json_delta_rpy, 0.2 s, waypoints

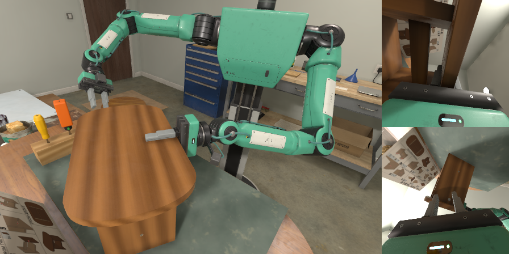R 581 -446 446, 59 62 -52, -80 37 -47, 35. L 711 -155 471, 67 -74 1, 0 0 100, 18. Base. Camera 1054 76 772, -80 -29 -53, -38 92 6

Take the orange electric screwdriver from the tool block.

{"right": {"position": {"x": 0.5, "y": -28.1, "z": 4.9}, "rotation": {"roll": -11.2, "pitch": 0.9, "yaw": 5.9}}, "left": {"position": {"x": -1.7, "y": 0.4, "z": -8.7}, "rotation": {"roll": -1.5, "pitch": -0.8, "yaw": -0.3}, "grip": 0.00}}
